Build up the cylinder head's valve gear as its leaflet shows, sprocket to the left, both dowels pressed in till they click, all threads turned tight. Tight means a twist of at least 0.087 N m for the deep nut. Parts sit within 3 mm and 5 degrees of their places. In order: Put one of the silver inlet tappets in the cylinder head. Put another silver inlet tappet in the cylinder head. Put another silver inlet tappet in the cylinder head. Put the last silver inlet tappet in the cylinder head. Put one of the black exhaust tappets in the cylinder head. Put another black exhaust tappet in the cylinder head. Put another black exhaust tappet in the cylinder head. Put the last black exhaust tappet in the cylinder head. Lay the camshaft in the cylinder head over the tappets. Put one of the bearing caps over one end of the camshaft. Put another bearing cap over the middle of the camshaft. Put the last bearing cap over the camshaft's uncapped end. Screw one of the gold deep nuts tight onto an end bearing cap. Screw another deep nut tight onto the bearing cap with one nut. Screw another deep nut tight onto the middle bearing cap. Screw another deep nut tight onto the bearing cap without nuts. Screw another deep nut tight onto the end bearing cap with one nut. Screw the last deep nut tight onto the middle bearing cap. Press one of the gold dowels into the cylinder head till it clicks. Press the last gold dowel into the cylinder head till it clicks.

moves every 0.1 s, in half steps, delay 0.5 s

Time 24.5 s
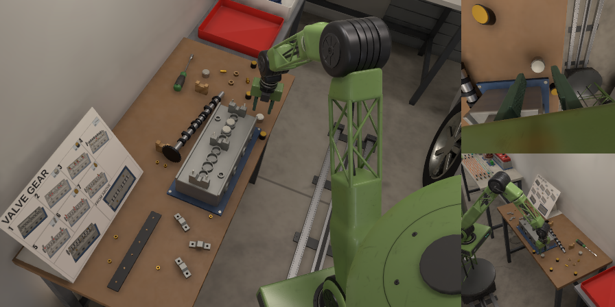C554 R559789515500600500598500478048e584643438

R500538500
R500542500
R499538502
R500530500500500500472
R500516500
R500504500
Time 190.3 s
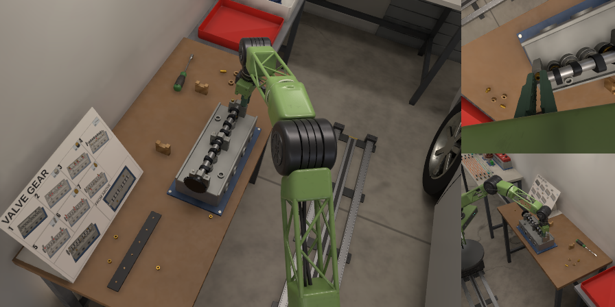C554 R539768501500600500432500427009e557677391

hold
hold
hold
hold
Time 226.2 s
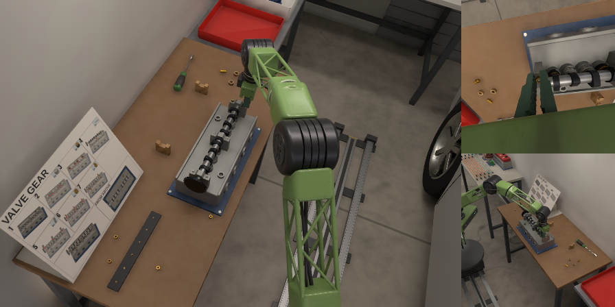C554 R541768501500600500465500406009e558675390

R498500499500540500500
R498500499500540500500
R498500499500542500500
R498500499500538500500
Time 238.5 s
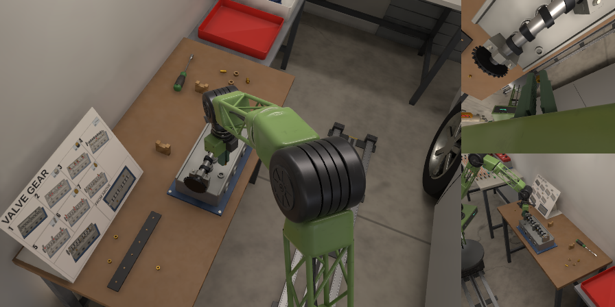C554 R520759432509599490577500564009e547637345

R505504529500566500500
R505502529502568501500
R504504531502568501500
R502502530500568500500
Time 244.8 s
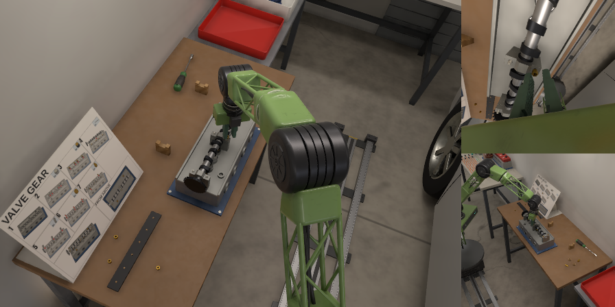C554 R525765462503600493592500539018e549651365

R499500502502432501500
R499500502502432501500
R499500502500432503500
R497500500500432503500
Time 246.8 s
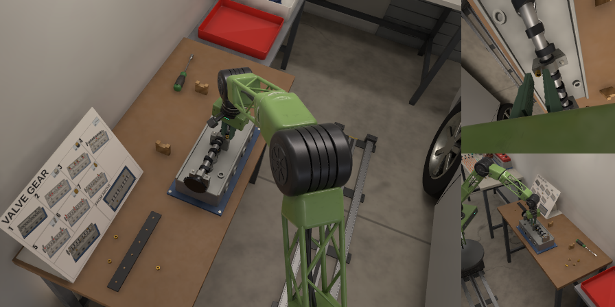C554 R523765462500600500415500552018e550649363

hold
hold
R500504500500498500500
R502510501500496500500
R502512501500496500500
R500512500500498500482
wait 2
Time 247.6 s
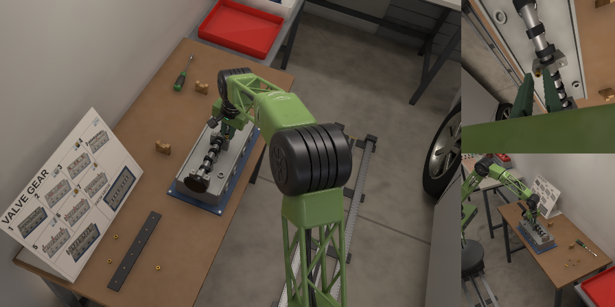C554 R523765462500600500414500552018e550649363

hold
hold
hold
R500500500500534500500
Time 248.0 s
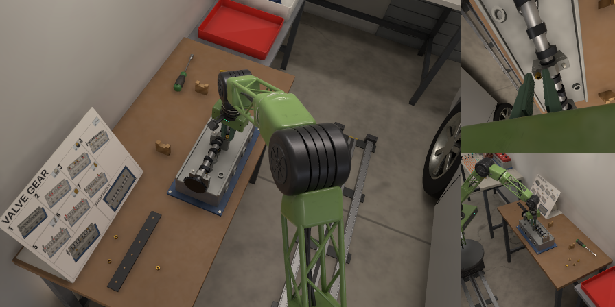C554 R523767462500600500413500550010e550650364

R500500500500570500500
R500500500500582500500
R500500500500582500500
R500500500500582500500
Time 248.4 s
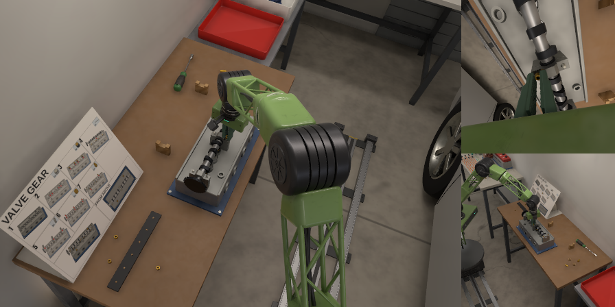C554 R523767462500600500413500550009e550650364

R500500500500582500500
R500500500500582500500
R500500500500584500500
R500500500500584500500
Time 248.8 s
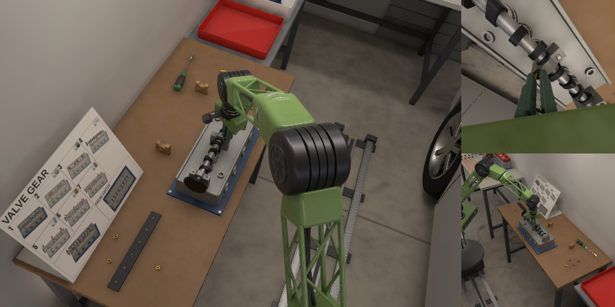C554 R523767462500600500454500589009e550650364

R500500500500582500500
R500498500500582500500
R500498500500582500500
R500498500500582500500
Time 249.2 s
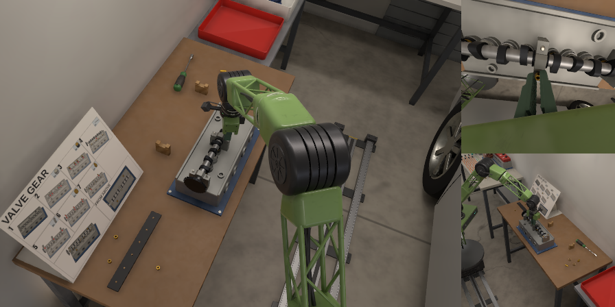C554 R523768462500600500515500599009e550650364

R500498500500582500500
R500498500500584500500
R500498500500584500500
R500498500500582500500
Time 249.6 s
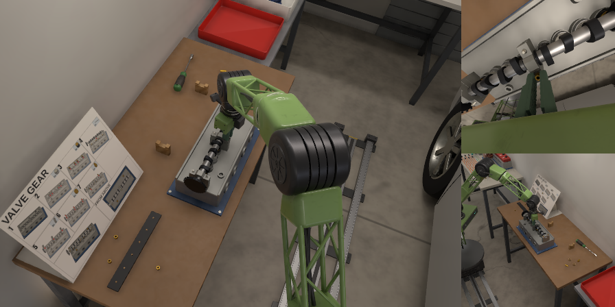C554 R523768462500600500570500572009e550650364

R500498500500582500500
R500498500500582500500
R500498500500582500500
R500498500500582500500
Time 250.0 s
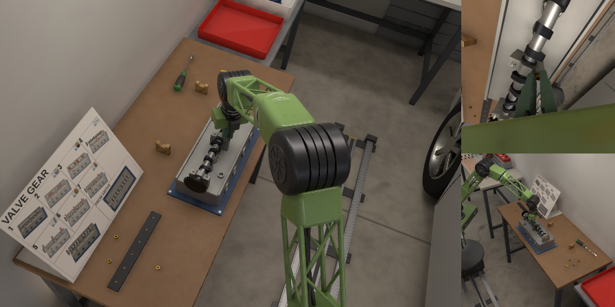C554 R523768462500600500599500517009e550650364

R500498500500584500500
R500498500500584500500
R500498500500582500500
R500498500500582500500
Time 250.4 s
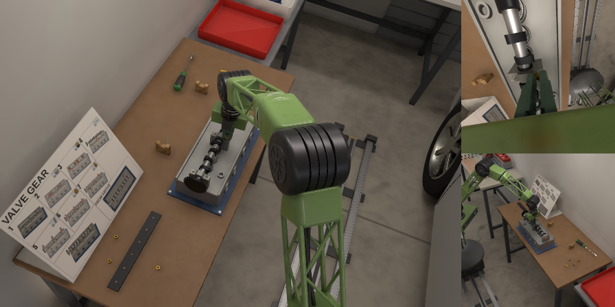C554 R523768462500600500590500457009e550650364

R500498500500582500500
R500498500500582500500
R502498501500584500500
R500498500498584499500
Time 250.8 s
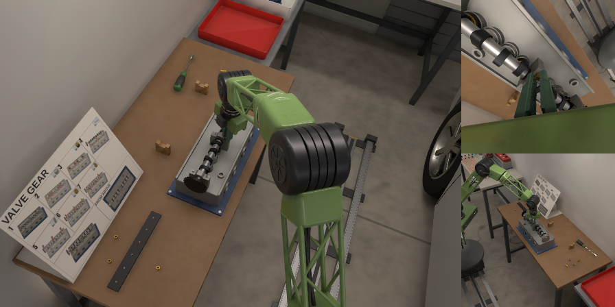C554 R523768462500600500547500412009e550650364

R500498500501582498500
R500498500501582498500
R500498500500582500500
R500498500500582500500
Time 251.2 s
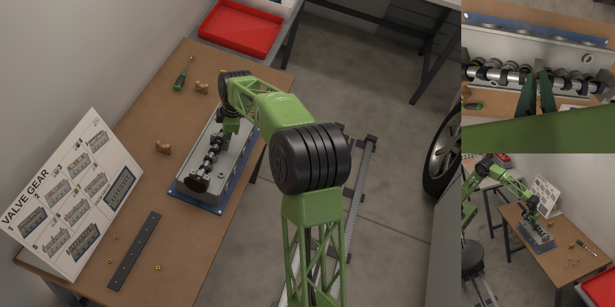C554 R523768462499600500479500402009e550650364

R500498500500572500510
R500496500500542500508
R500496500500514500500
hold
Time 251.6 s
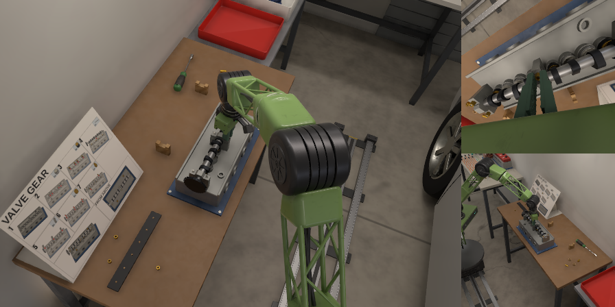C554 R523768462500600500431500427009e550650364

hold
hold
hold
R502494501
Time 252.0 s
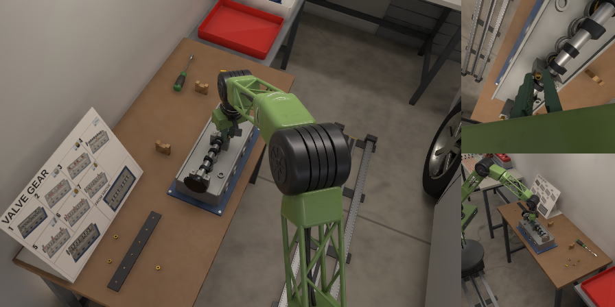C554 R523767462500600500411500455018e550650363

R500490503500494500500
R500492500500466500500
R500498500500436500500
R500500500500420500483
R500500500500418500500
R500500500500418500500
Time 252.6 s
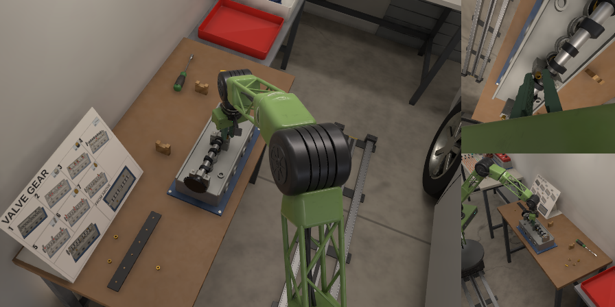C554 R523766463500600500413500450018e550650363

R500500500500418500500
R500502500500418500500
R500500500500418500500
R500500500500418500500
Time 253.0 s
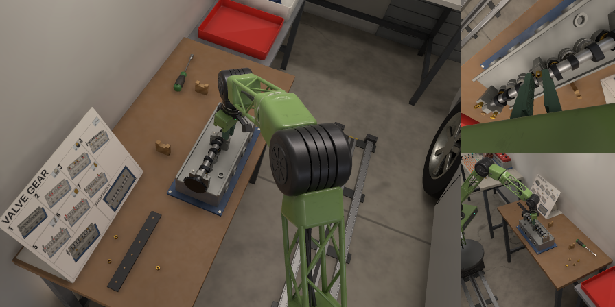C554 R523766463500600500456500410000e550650363

R500500500500418500500
R500502500500418500500
R500500500500418500500
R500500500500418500500
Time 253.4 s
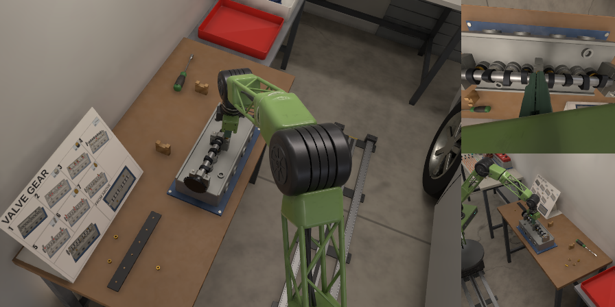C554 R523766463500600500508500400000e550650363

R500500500500418500500
R500500500500418500500
R500500500500420500500
R500500500500420500500
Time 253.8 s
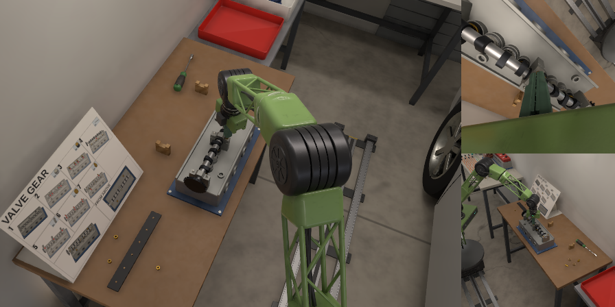C554 R523766463500600500565500424000e550650363

R500502500500418500500
R500502500500418500500
R500500500500418500500
R500500500500418500500
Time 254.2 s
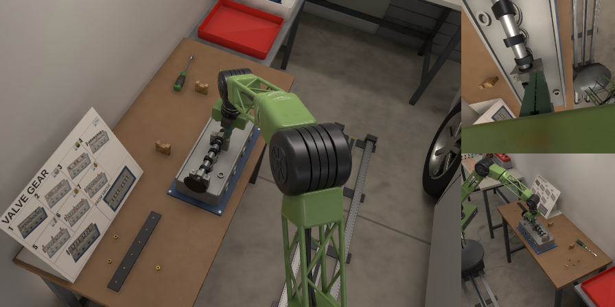C554 R523766463500600500597500475000e550650363

R500500500500418500500
R500500500500418500500
R500500500501418498500
R500502500501418498500
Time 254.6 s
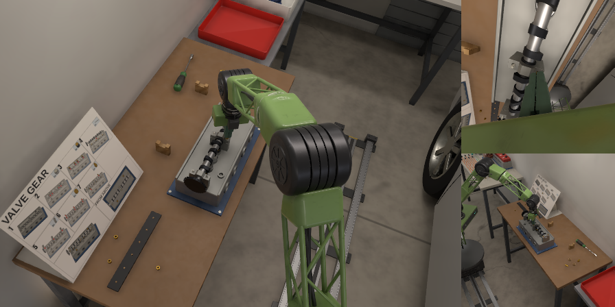C554 R523766463500600500593500536000e550650363

R500500500500418500500
R500500500500418500500
R500500500500418500500
R500500500500418500500
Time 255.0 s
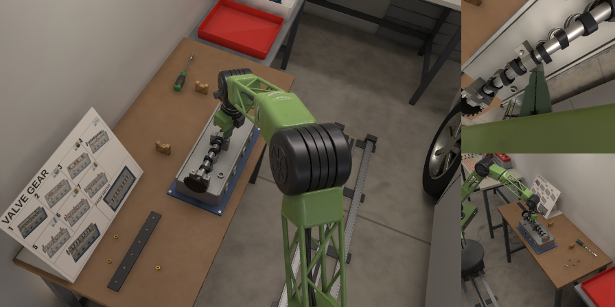C554 R523766463500600500555500584000e550650363

R500502500500420500500
R500502500500420500500
R500500500500418500500
R500500500500418500500
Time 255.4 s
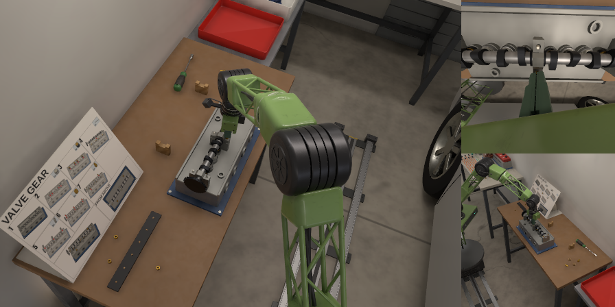C554 R523766463500600500495500600000e550650363

R500500500500418500500
R500500500500418500500
R500500500500418500500
R500500500500418500500
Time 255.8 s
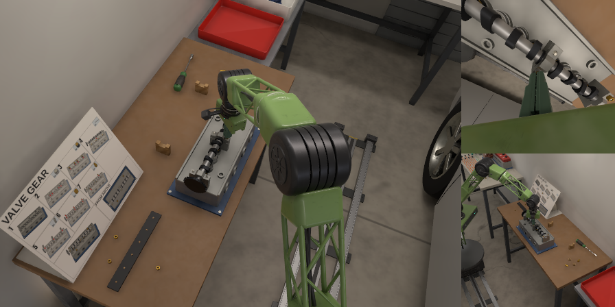C554 R523766463500600500439500579000e550650363

R500504500500428500500
R500506500500460500500
R500510500500498500500
R500508500500540500500
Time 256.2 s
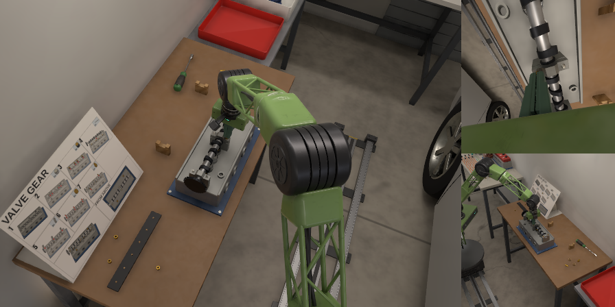C554 R523766463500600500404500529000e550650363

R500506500500570500500
R500506500500582500500
R500508500500584500500
R500508500500584500500
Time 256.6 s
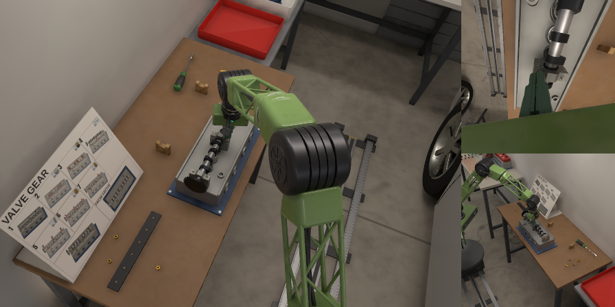C554 R523767463500600500400500498000e550650364

R500508500500584500500
R500508500500584500500
R500510500500584500500
R499510502500584500500
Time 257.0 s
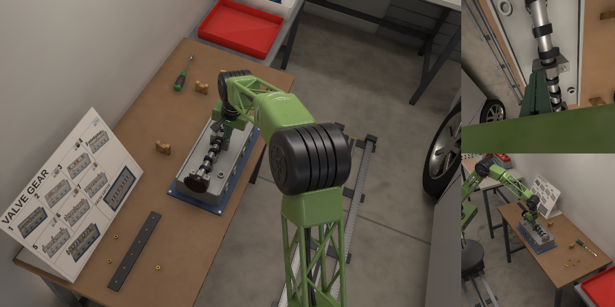C554 R524767463500600500414500551000e550650364

R499510502499584502500
R499510502499584502500
R499510502500584500500
R499512502500584500500
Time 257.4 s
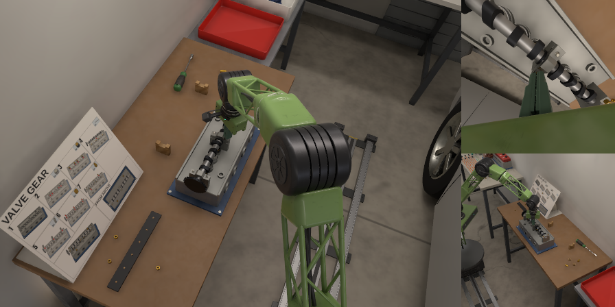C554 R524767462500600501460499592000e550650364

R499512502500584500500
R499512502500584500500
R499512502500584500500
R498512503500584500500
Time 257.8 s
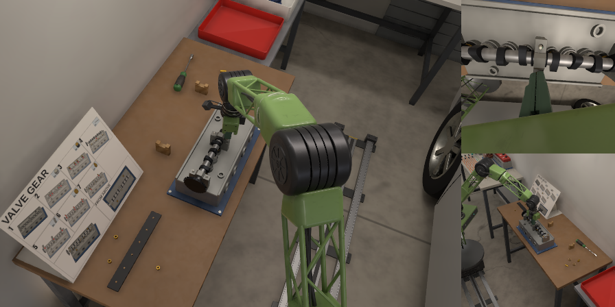C554 R524767462500600500521500598000e550650364

R499512504500584500500
R499512504500584500500
R500512503500584500500
R500512503500584500500
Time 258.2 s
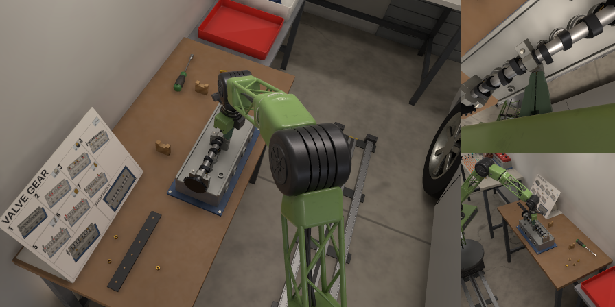C554 R524767462500600500574500568000e550650364

R500512503500584500500
R500512503500584500500
R500512503500584500500
R500512503500584500500
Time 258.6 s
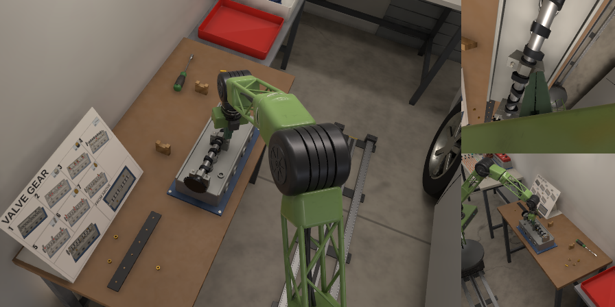C554 R523767462500600500599500512000e549650364

R500512503500584500500
R500512503500584500500
R502512504501584498500
R502512504501584498500
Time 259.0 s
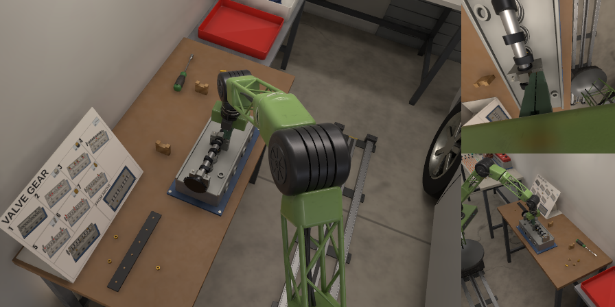C554 R523767462500600500588500453000e550650364

R500512503500584500500
R502512501500584500500
R502512501500584500500
R502512501500584500500
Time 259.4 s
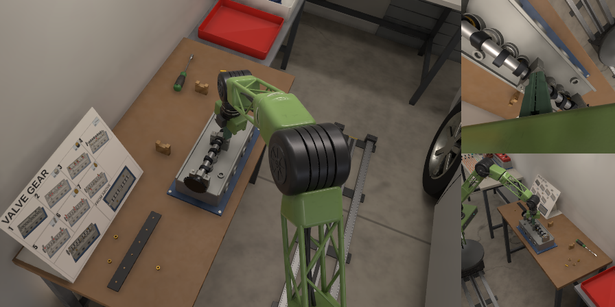C554 R523767462500600500544500410000e549650364

R502512501500584500500
R502512501500584500500
R502512501500584500500
R502512501498584499500
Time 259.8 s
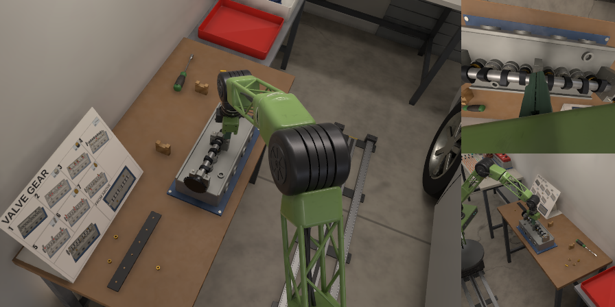C554 R523767462500600500484500401000e550650364

R502512501498568499500
R502512501500536500500
hold
hold
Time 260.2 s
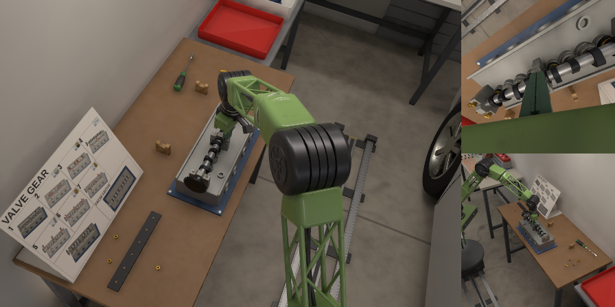C554 R523767462499600500429500429000e550650364

R502502501
R502496501498496499500
R500494500500468500500
R500496500500436500500
